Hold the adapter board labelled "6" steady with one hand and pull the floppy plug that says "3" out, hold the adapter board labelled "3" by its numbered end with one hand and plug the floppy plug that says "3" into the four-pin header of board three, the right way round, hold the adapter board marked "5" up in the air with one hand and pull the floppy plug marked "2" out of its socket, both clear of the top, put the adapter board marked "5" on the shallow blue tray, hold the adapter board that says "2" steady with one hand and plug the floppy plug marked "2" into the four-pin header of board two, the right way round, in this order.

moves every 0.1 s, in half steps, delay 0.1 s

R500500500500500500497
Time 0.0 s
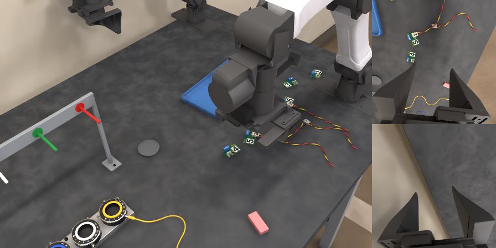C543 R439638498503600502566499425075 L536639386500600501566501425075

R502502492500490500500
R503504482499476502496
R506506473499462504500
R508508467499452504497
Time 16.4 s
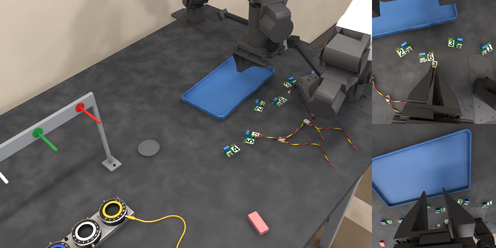C543 R529649459505600507571492569038 L562655435478588543593505536009

R517490514504576499500 L516510522501536498500
R519492506506574500500 L514516521501530498500
R522498503508574500500 L513518519501526498500
R528502498508574500500 L512516514501520498500
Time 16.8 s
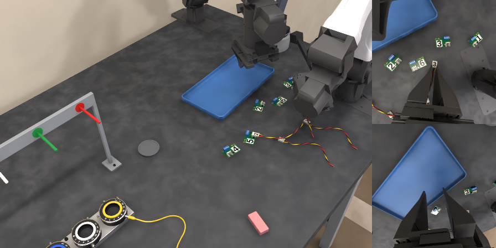C543 R532649462508599509596490526038 L564656440489588547599505513009

R542506492508572500500 L510510509501514498500
R552508489506570500500
R553514483508570500500
R555518483510570501500
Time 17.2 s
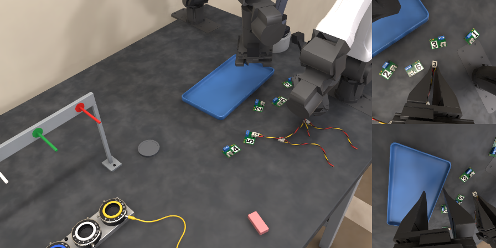C543 R539649461511599509597491477038 L565658441494587548600505504009

R557524484513564500500 L504504501
R557522486510560501500
R551520484510552501500
R547516483508546500500
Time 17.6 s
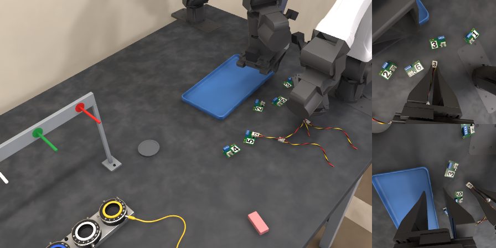C543 R549652459514599510578495437038 L565658441494587548600505504009

R541518483508540500500
R536518484508534500500
R532516485506528500500
R526512489504522499500
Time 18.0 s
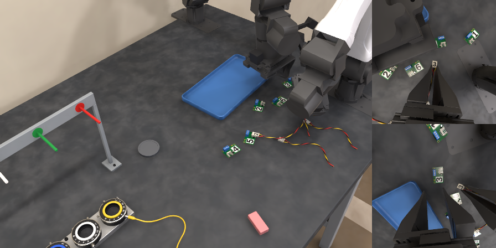C543 R556654456516598510557500418038 L565658441494587548600505504009

hold
R511506497
hold
R507506498501502498500
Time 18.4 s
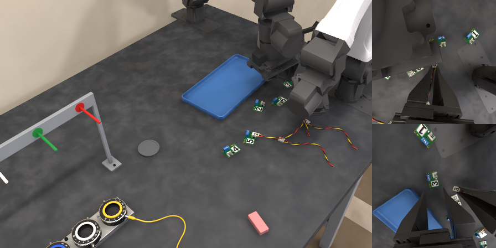C543 R559655455517598510549501413038 L565658441494587548600505504009

hold
hold
R505528504504502499500
R502550507507502498500
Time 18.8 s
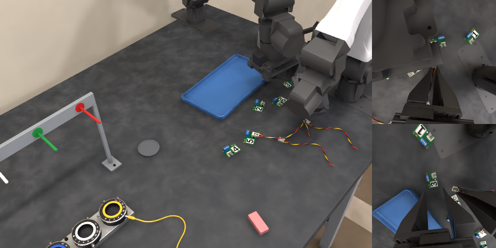C543 R559655454517598510548500412038 L565658441494587548600505504009

R502558507
R503552505
R499536502504502501500
hold
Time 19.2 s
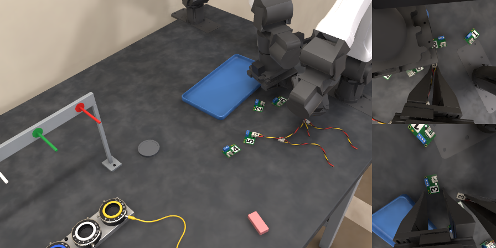C543 R559662455518598511548501412038 L565658441494587548600505504009

R499520504
hold
R497520503504500501462
hold
hold
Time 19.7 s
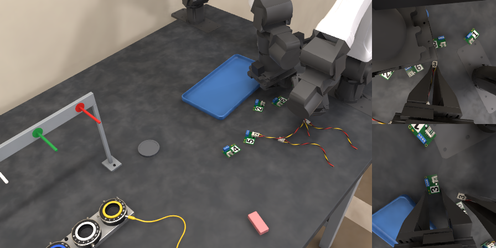C543 R559662455518598512548502412024 L565658441494587548600505504009

hold
R499516502502502501500
R501490498498504501500
R502466494494508500500
R500466487485518500500
R498474485479528500500
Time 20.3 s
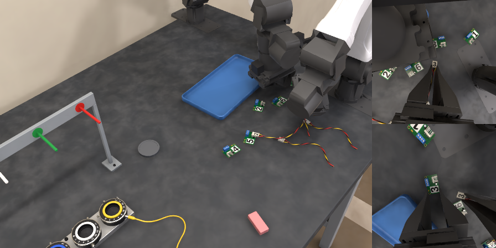C543 R559661455518598511546502411024 L565658441494587548600505504009

R495482488475534499500
R499484491474534496500
R497488497475532494500
R493492502479530494500
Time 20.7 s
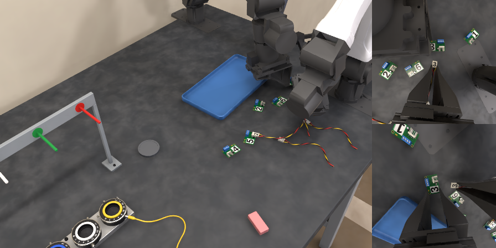C543 R558659452519598494527489404024 L565658441494587548600505504009

R491502503485524495500
R493510504489518496500 L503504503
R494522505494510500500 L501506511499500502500
R495530509499504502500 L499506516
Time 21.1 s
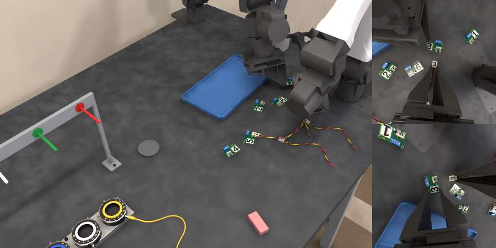C543 R557661453520596481510478403024 L565658441494587548600505504009

R494530513505500504500 L498506520501500502500
R488536519508500507500 L497506516501500504500
R487538523510500507500
L498502506
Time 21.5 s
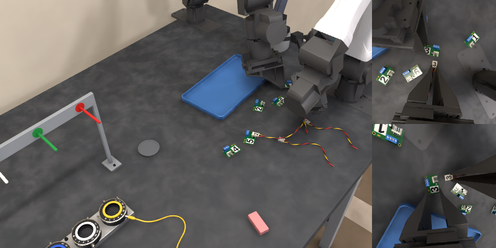C543 R556663453520596479508477403024 L565659444493587549600505504009

hold
hold
R488500505503500503500 L491498489500500500500
R485470489499500498500 L483494474
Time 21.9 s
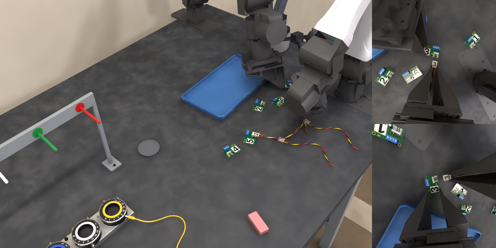C543 R556663453520596479508477403024 L565659445493587548600506504009

R481472480497500497500 L478494470
R480486469493500496500 L480496475
R486504477493500496500
R493520489497500497500 L498498493501500498500
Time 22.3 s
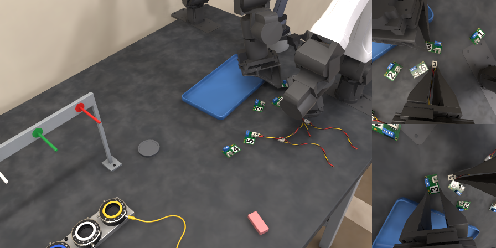C543 R553661451520596480508478403024 L562659441493587548600506504009

R491534508506500502500
R488542519513500506500
R488536519
hold
